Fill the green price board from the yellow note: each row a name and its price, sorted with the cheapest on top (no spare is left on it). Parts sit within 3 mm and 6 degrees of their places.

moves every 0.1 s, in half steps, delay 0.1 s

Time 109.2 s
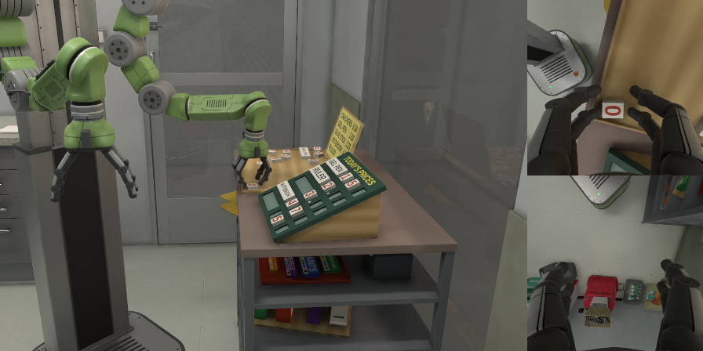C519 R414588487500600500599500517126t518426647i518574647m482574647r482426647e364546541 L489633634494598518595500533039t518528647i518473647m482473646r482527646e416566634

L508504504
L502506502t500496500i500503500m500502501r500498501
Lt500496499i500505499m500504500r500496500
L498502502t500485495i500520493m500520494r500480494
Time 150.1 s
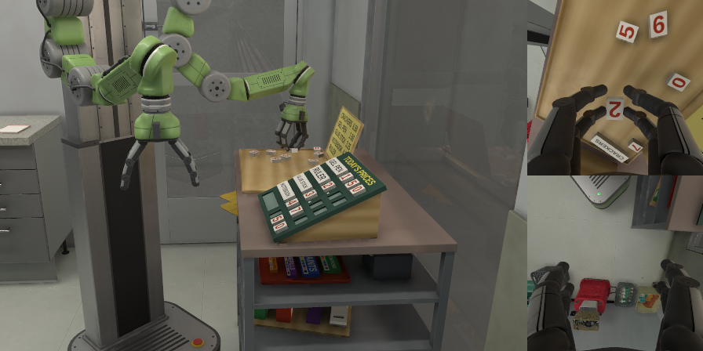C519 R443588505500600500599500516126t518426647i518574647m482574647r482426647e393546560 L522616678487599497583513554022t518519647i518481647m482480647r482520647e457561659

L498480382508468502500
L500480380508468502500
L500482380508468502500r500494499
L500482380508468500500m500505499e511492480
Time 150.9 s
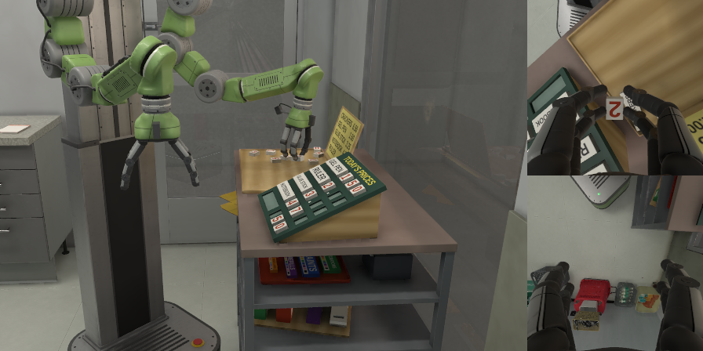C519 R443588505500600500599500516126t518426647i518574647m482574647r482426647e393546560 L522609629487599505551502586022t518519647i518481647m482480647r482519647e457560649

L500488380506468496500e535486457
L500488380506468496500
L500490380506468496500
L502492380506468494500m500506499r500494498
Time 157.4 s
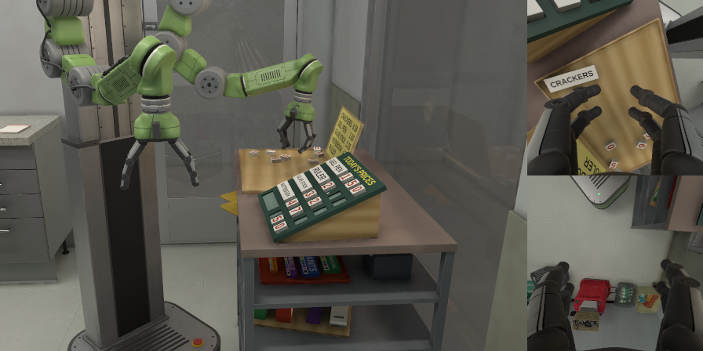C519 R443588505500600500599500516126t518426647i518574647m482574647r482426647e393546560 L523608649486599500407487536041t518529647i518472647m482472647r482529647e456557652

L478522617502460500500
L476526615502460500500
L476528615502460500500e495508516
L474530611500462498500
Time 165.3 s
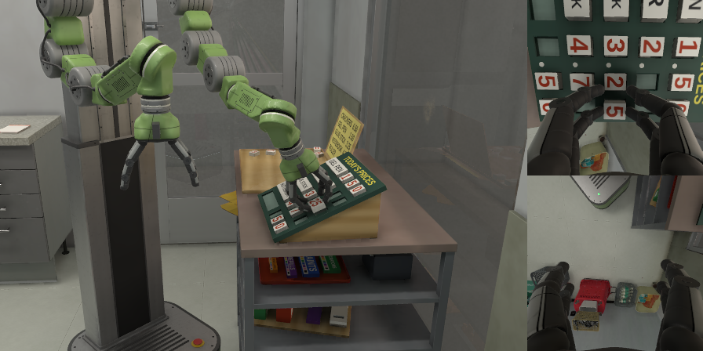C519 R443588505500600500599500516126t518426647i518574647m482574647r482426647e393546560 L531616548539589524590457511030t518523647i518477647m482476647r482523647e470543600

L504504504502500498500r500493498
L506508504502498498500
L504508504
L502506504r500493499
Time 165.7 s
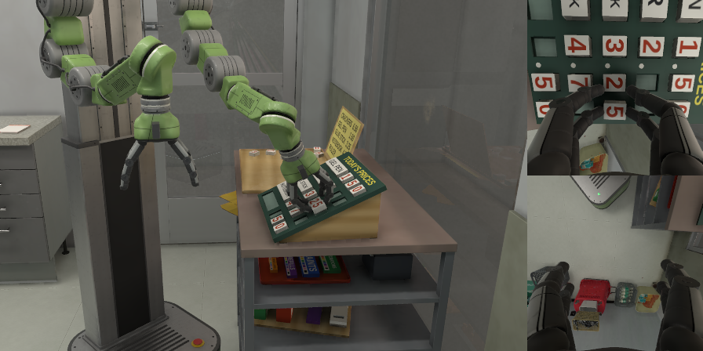C519 R443588505500600500599500516126t518426647i518574647m482574647r482426647e393546560 L532617548540588525589456511030t518523647i518477647m482477647r482524646e471543599

hold
L500500504
hold
hold
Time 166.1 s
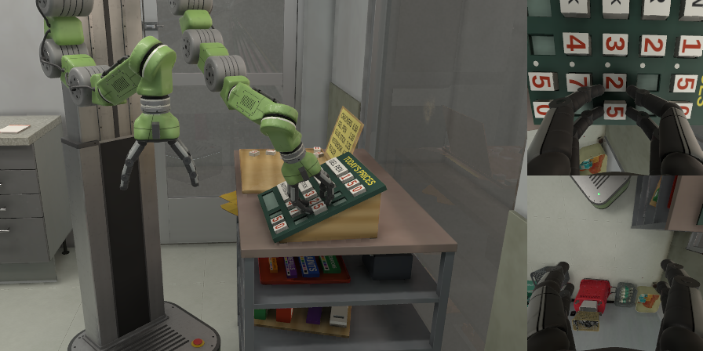C519 R443588505500600500599500516126t518426647i518574647m482574647r482426647e393546560 L532617548540588525589456512030t518523647i518477647m482477647r482524646e471543598

L498498502r500492499
L496498502
L498498504496502502500
L500498506494504502500r500492498
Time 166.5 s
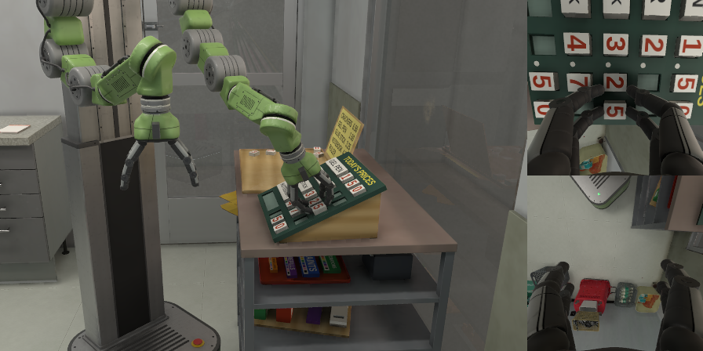C519 R443588505500600500599500516126t518426647i518574647m482574647r482426647e393546560 L532618548540588525589457512030t518523647i518477647m482477647r482524647e471543598

hold
L500500504
hold
hold
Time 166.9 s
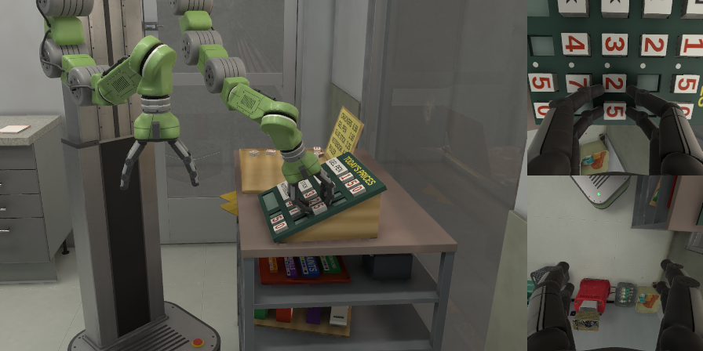C519 R443588505500600500599500516126t518426647i518574647m482574647r482426647e393546560 L532618549539589523590458511030t518523647i518477647m482477647r482523647e470545601

hold
L498498502
L496496502
L496498500506498500500r500492498
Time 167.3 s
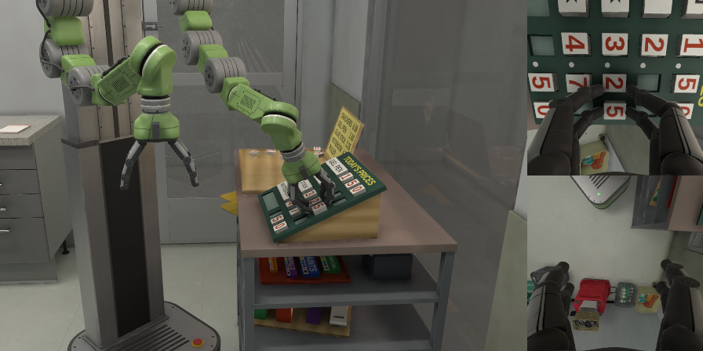C519 R443588505500600500599500516126t518426647i518574647m482574647r482426647e393546560 L532618549539589523590458511030t518523647i518477647m482477647r482523647e470545600

L498498500512496498500r500492497
L500498500510496498500
L500500502504498498500
Lm500508498
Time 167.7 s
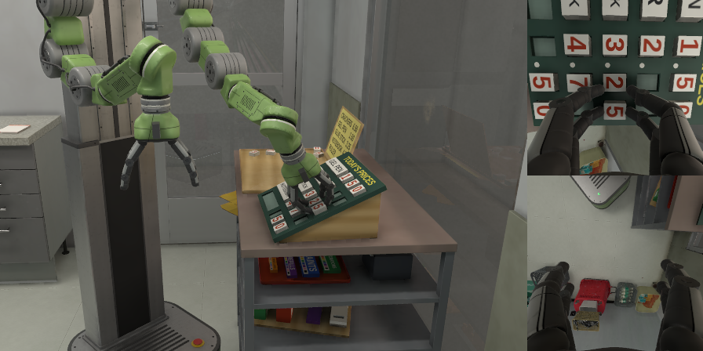C519 R443588505500600500599500516126t518426647i518574647m482574647r482426647e393546560 L532617548540587529589456511030t518523647i518477647m482477647r482523646e472541596

hold
hold
L500500504
Lt500503500i500497500m500505498r500494498
Lt500505500i500495500m500501498r500497498
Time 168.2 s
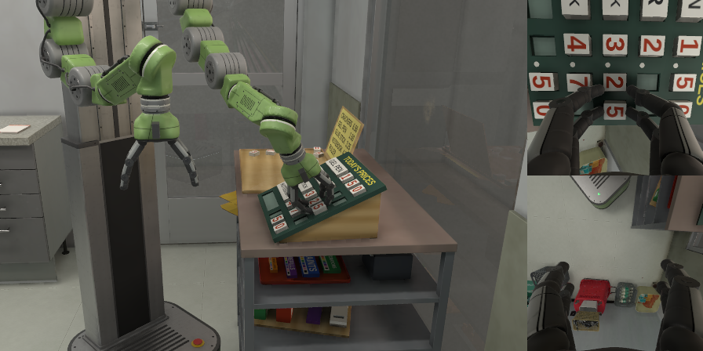C519 R443588505500600500599500516126t518426647i518574647m482574647r482426647e393546560 L532617548540587528589456511030t518523647i518477647m482477646r482524646e472541596

Lr500498499
Lm500500499r500499499
Lm500499500
Lr500500499
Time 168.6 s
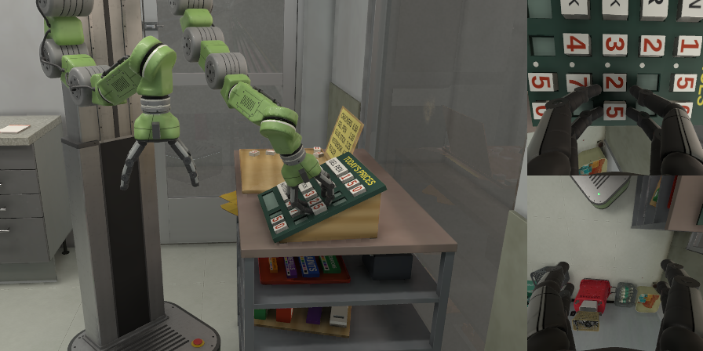C519 R443588505500600500599500516126t518426647i518574647m482574647r482426647e393546560 L532618548540587529589456511039t518528647i518472647m482476645r482524646e472541596

Lt500502500i500498500m500497501r500502500
L496496502m500496501r500503500
L494492502m500495501r500504501
L490482502r500504501
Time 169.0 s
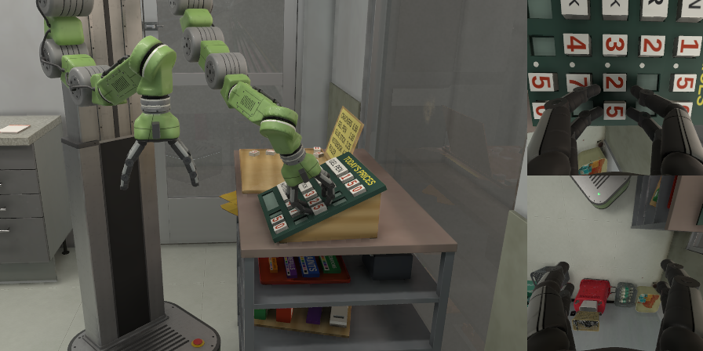C519 R443588505500600500599500516126t518426647i518574647m482574647r482426647e393546560 L532618548540587529589456511042t518529647i518471647m482474646r482526645e472541596

L488472506t500497500i500504500m500502501r500499501
L487464528498496500500t500496499i500506498m500505499r500495499e487506530
L488460556494492502500t500485496i500521494m500520495r500480495
L493466586488482502500t500498500i500502500m500502500r500498500
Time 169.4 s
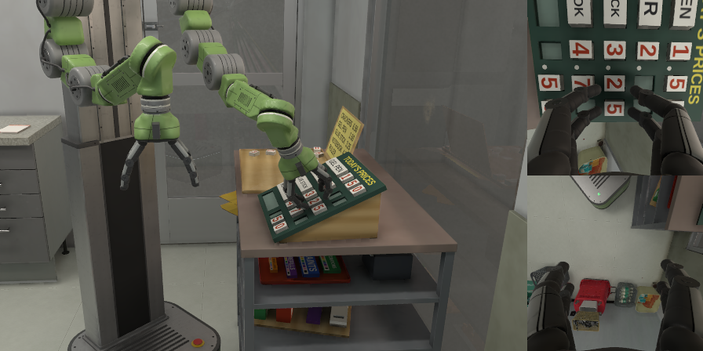C519 R443588504500600500599500516126t518426647i518574647m482574647r482426647e393546560 L530613550540587528589456512038t518528647i518473647m482473646r482527646e469542599

L498474606484474503500t500491498i500513497m500513497r500488497
L502484618484468505500t500505502i500492503m500492503r500508503
L504488618484468505500i500493502r500507502
L504492616484466507500
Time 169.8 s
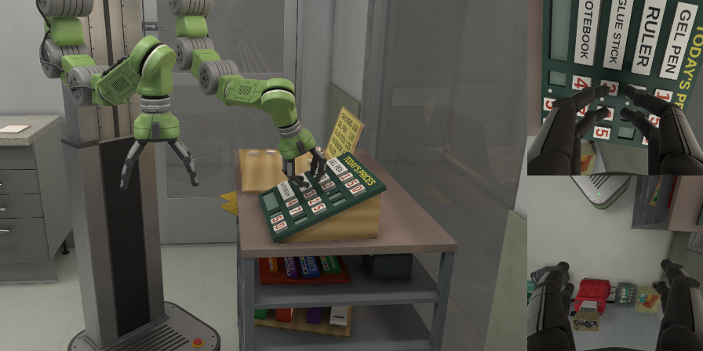C519 R443588505500600500599500516126t518426647i518574647m482574647r482426647e393546560 L529607569534591525587460530019t518519645i518484644m482484644r482516644e465549618

L504496616484466507500
L504498616486466506500m500499500
L502500616486466506500
L504500616486466506500
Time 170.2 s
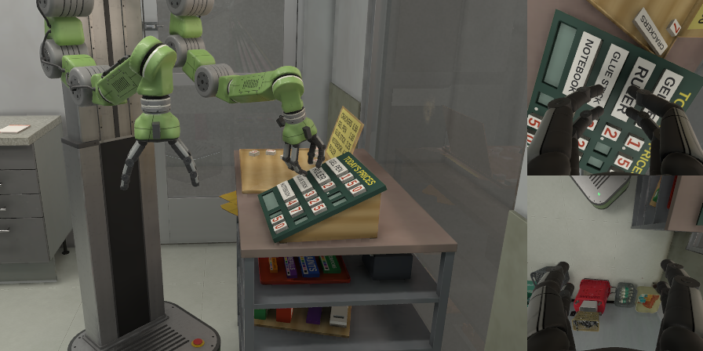C519 R443588505500600500599500516126t518426647i518574647m482574647r482426647e393546560 L529606592524595520579469553033t518525647i518476647m482475647r482525647e460553634

L504502618488466506500
L504504616488466508500
L506506614490466508500
L508508614490466508500
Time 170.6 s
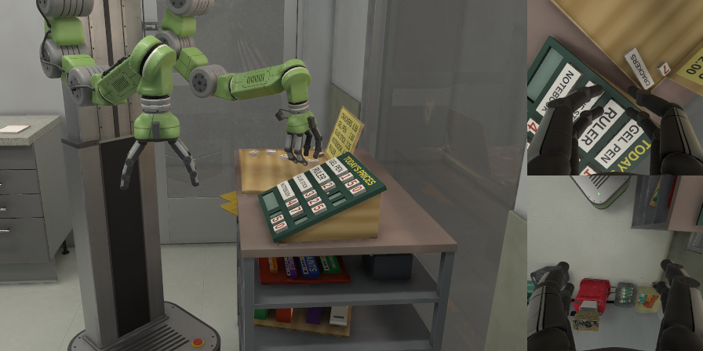C519 R443588505500600500599500516126t518426647i518574647m482574647r482426647e393546560 L530607616515598515565479573033t518525647i518476647m482475647r482525647e454555645

L506510614492466508500
L506512614492466510500
L508512614492466510500e513492516
L510512614492466510500
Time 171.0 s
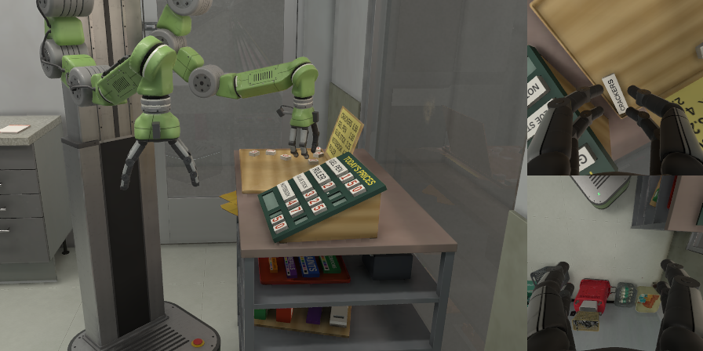C519 R443588505500600500599500516126t518426647i518574647m482574647r482426647e393546560 L531609639506599510546488588033t518525647i518476647m482475647r482525647e453556650

L510514612494466510500
L510518612496466510500
L512520612496466510500
L514522612498466512500
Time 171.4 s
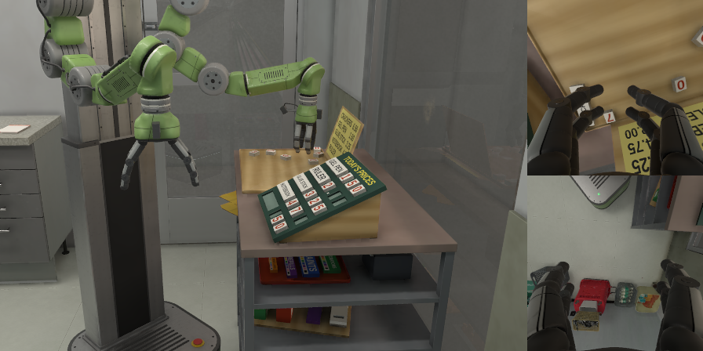C519 R443588505500600500599500516126t518426647i518574647m482574647r482426647e393546560 L533612661496600505524496597033t518525647i518476647m482475647r482525647e459555654

L514524610498466512500
L516528608498466512500
L518532603498468512500
L519536589500474510500
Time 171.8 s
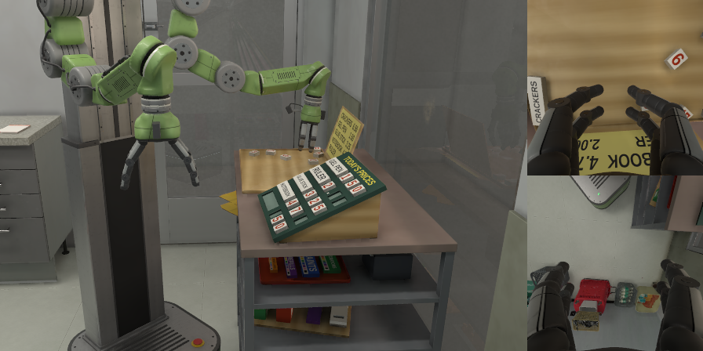C519 R443588505500600500599500516126t518426647i518574647m482574647r482426647e393546560 L536618684487599500500500600033t518525647i518475647m482475647r482525647e470553662

L516538571502480506500
L509540544502488504500
L505536520
L500522506
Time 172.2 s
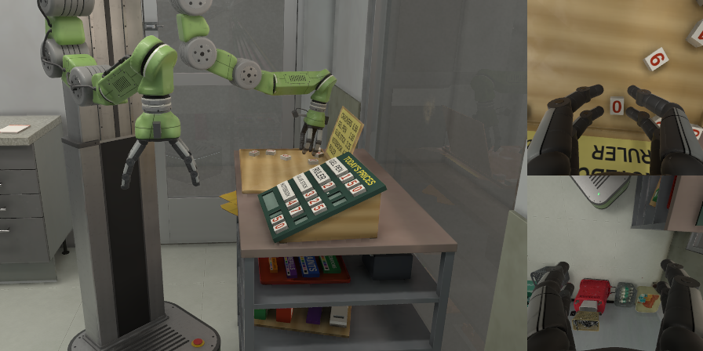C519 R443588505500600500599500516126t518426647i518574647m482574647r482426647e393546560 L540626699481598496485501599033t518525647i518475647m482475647r482525647e481552671

hold
hold
hold
hold
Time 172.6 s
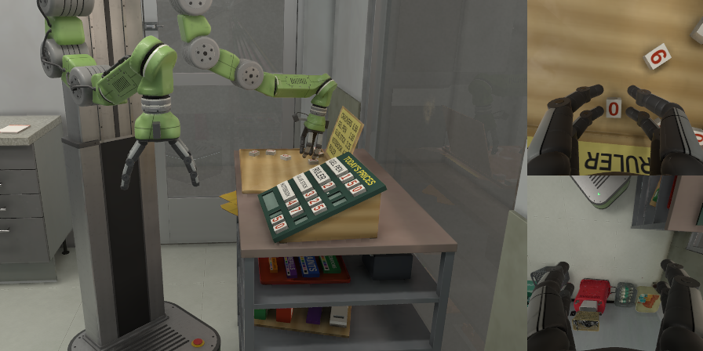C519 R443588505500600500599500516126t518426647i518574647m482574647r482426647e393546560 L540629700481598497485500599033t518525647i518475647m482475647r482525647e482553672

hold
L498498498
L496498496
hold
hold
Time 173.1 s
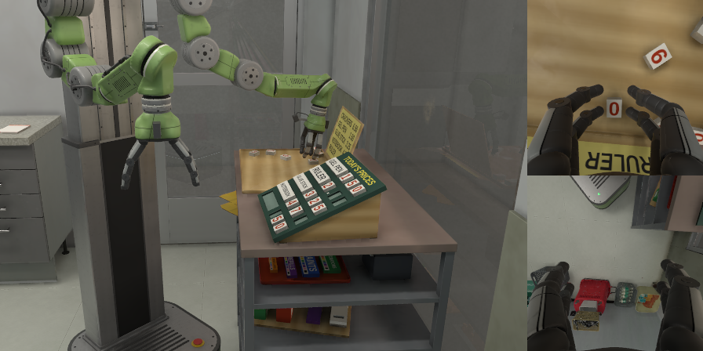C519 R443588505500600500599500516126t518426647i518574647m482574647r482426647e393546560 L540629700481598497485500599033t518525647i518475647m482475647r482525647e482553671

hold
hold
L498516500
L498532500t500497500i500503500m500503500r500497500
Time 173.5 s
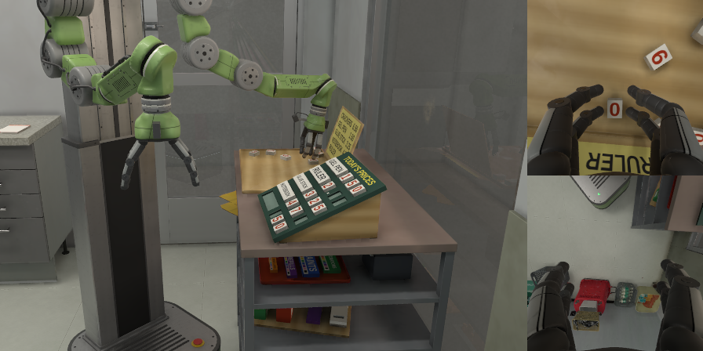C519 R443588505500600500599500516126t518426647i518574647m482574647r482426647e393546560 L540629699481598497485500599033t518525647i518475647m482475647r482525647e482553671

L498528498t500495500i500505500m500506500r500495500
L498512500t500495500m500505500
Lt500495499i500507498m500507498r500494498
L496496500t500488495i500518493m500518493r500483493
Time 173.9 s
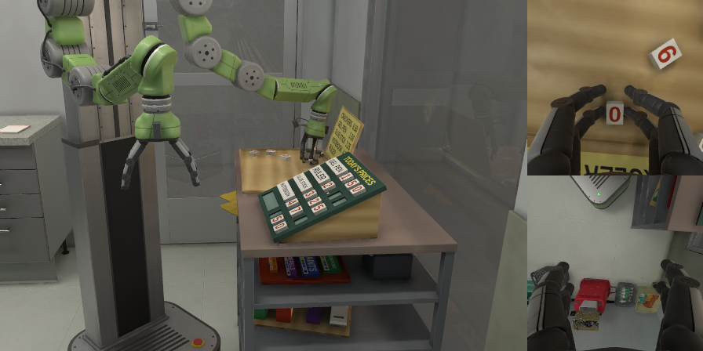C519 R443588505500600500599500516126t518426647i518574647m482574647r482426647e393546560 L540634699481598497485500599024t518520647i518480647m482479647r482521647e483554672

L496488500t500501500i500500501m500501500r500498500
L498476500t500504501i500495502
L498462500r500499501
L498454500t500502501
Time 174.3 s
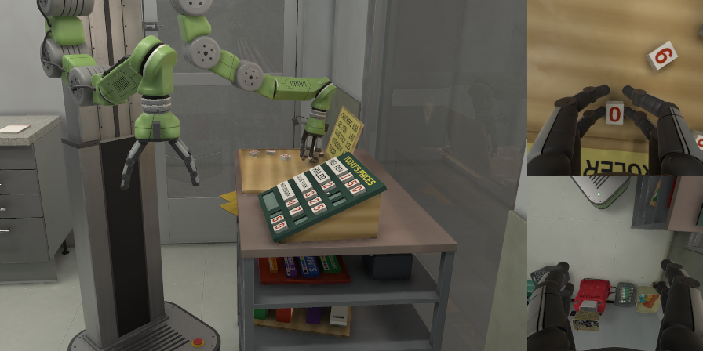C519 R443588505500600500599500516126t518426647i518574647m482574647r482426647e393546560 L540631699481598497485500599019t518518646i518483646m482480647r482521647e482554671

L498466498
Lm500502499r500497500
hold
hold
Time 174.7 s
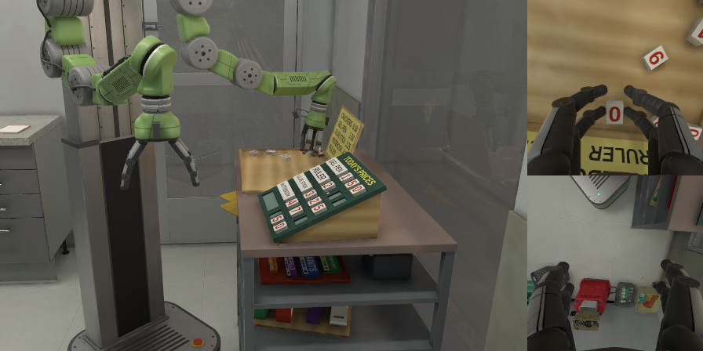C519 R443588505500600500599500516126t518426647i518574647m482574647r482426647e393546560 L540626699481598497485500599022t518520647i518481646m482480647r482520647e482552671

Lm500503499r500497499
L498494496500502498500
L497478476500508498500
L498460452498518494500r500497499
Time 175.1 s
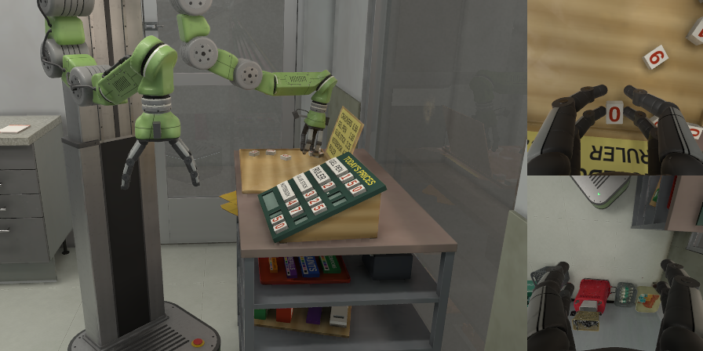C519 R443588505500600500599500516126t518426647i518574647m482574647r482426647e393546560 L540625699481598497486500599022t518520647i518481646m482480647r482520647e481552671

L500450432496534490500
L499450416494550486500m500504499e459490461
L499450404493562484500r500496498
L498452396495568482500
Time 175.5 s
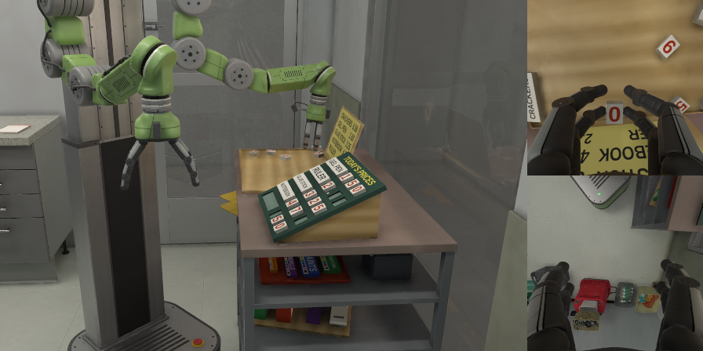C519 R443588505500600500599500516126t518426647i518574647m482574647r482426647e393546560 L541616684489599499513503599022t518520647i518481646m482480647r482520647e475552664

L498458392497570482500
L500462390499570484500m500505500
L500468388501570484500
L500472388501570484500m500505499
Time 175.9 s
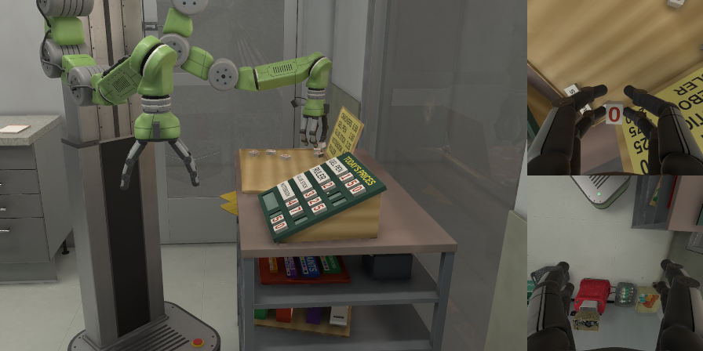C519 R443588505500600500599500516126t518426647i518574647m482574647r482426647e393546560 L541607662501600501559499580022t518520647i518481646m482480647r482520646e465551656

L500476386503570484500
L500476386507570484500m500505498
L500480386509570484500m500505498
L500482386511570484500
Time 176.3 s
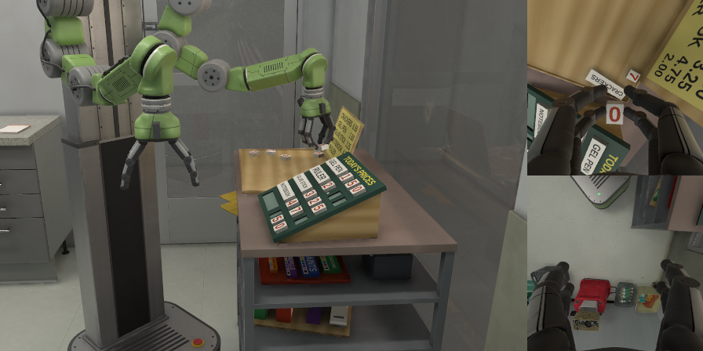C519 R443588505500600500599500516126t518426647i518574647m482574647r482426647e393546560 L542602638513599503590487541022t518520647i518481646m482480647r482520646e459551651

L500486386513570484500r500495499
L500490384515568483500
L500492384518568485500
L500494386520568485500
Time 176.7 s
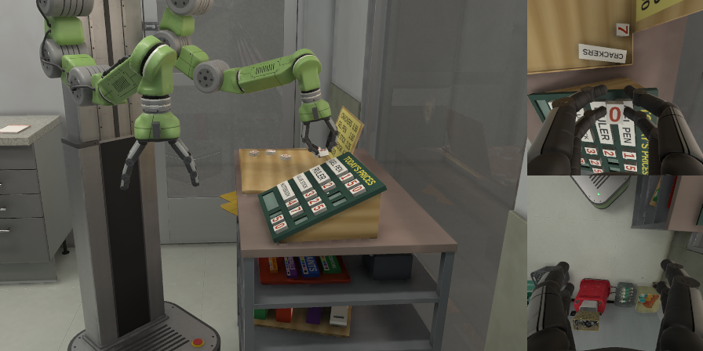C519 R443588505500600500599500516126t518426647i518574647m482574647r482426647e393546560 L543600614526597504596475492022t518520647i518481646m482480647r482520647e458551646

L502496386522568485500m500505498
L502498386526566485500r500494499
L502498384528566485500
L500500384528564485500e520482441
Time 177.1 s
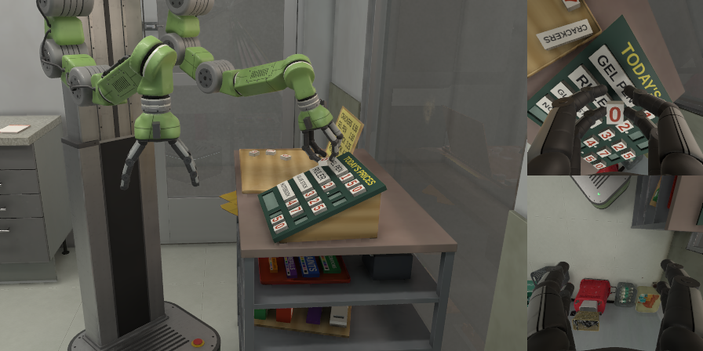C519 R443588505500600500599500516126t518426647i518574647m482574647r482426647e393546560 L544599590537593506578472444022t518520647i518481646m482481646r482520647e461551638

L502504384530564487500
L502506386532562487500r500494498
L504508390534560487500
L504512394534556487500
